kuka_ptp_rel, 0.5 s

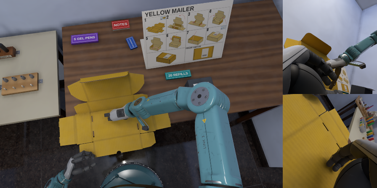R joints 90 17 -137 88 23 -3 42, 447 -29 798, 24 2 -97, 0 100 2, 64, tips 15 7 124, 21 85 126, 4 86 125. L joints -9 11 -5 58 139 -85 -92, 260 115 798, 7 -99 -8, -74 1 -67, 22, tips 15 -29 125, 21 -65 126, 4 -65 125. Torso joints 349. Base. Camera 209 -88 1736, 33 -7 -94, -17 -99 1

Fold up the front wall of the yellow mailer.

R: PTP_REL {A1 0.01, A2 -0.04, A3 -0.03, A4 -0.06, A5 0.03, A6 0.05, A7 0.01}
R: GRIP(62.2)
R: SET_index({index_x 0.2, index_y 1.3, index_z -0.3})
L: PTP_REL {A1 3.23, A2 -1.42, A3 -0.57, A4 -5.39, A5 -0.78, A6 -1.18, A7 -1.83}
L: GRIP(21.7)
